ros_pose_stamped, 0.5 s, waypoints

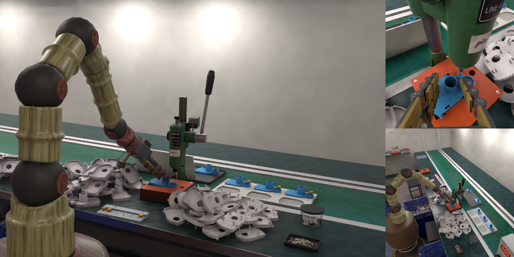R 687 27 91, 61 -35 -71, -50 -87 1, 43. Base. Camera -725 -763 596, 89 42 -20, 43 -90 3
pose: {position: {x: 0.6874, y: 0.0269, z: 0.0912}, orientation: {x: 0.894, y: -0.236, z: 0.368, w: 0.101}}
gripper: {position: 0.0435}
base: {forward: 0.0000, left: 0.0000, turn_left: 0.000}

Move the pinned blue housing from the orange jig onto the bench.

pose: {position: {x: 0.6900, y: 0.0250, z: 0.0877}, orientation: {x: 0.894, y: -0.237, z: 0.369, w: 0.097}}
gripper: {position: 0.0155}
